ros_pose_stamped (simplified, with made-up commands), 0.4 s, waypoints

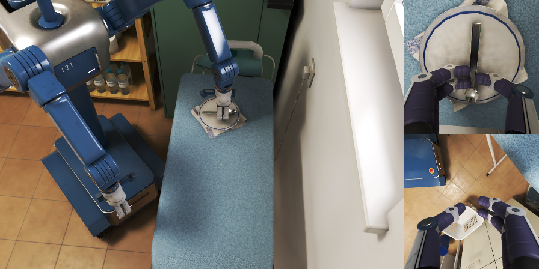R 616 -154 932, 0 0 -100, 100 0 0, 20, tips 0 -19 145, 12 18 146, -12 18 147. L 524 357 895, 0 0 -100, -76 65 0, 5, tips 0 14 129, 12 -10 131, -12 -7 130. Camera 1171 -270 2063, -44 36 -82, 64 77 0
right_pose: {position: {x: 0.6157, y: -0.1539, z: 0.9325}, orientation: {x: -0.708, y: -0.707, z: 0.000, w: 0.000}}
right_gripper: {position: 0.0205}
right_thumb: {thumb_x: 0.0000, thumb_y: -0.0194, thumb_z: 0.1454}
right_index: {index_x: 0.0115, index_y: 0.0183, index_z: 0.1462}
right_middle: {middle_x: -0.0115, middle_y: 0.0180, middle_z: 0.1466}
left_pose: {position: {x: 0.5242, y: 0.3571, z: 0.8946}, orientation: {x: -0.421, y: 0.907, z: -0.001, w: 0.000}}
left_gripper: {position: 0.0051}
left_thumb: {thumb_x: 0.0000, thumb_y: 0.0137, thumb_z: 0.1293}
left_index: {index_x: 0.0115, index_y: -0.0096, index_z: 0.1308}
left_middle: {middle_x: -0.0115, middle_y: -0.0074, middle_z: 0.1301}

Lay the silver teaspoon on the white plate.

right_pose: {position: {x: 0.6148, y: -0.1548, z: 0.9324}, orientation: {x: -0.707, y: -0.708, z: -0.004, w: 0.005}}
right_gripper: {position: 0.0207}
right_thumb: {thumb_x: 0.0000, thumb_y: -0.0201, thumb_z: 0.1453}
right_index: {index_x: 0.0115, index_y: 0.0177, index_z: 0.1464}
right_middle: {middle_x: -0.0115, middle_y: 0.0182, middle_z: 0.1462}
left_pose: {position: {x: 0.5239, y: 0.3571, z: 0.8926}, orientation: {x: -0.420, y: 0.908, z: 0.002, w: -0.001}}
left_gripper: {position: 0.0023}
left_thumb: {thumb_x: 0.0000, thumb_y: 0.0127, thumb_z: 0.1288}
left_index: {index_x: 0.0115, index_y: -0.0081, index_z: 0.1303}
left_middle: {middle_x: -0.0115, middle_y: -0.0056, middle_z: 0.1291}
